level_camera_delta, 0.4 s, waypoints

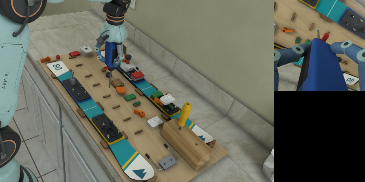R -28 492 795, 0 100 2, -58 -2 81, 40, tips 0 -25 144, 25 15 146, -26 15 145. Base. Camera 750, 8 62 78, 99 -13 0

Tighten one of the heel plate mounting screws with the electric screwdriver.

R409519561501500501485t500537476i451474455m548474457 B500500500
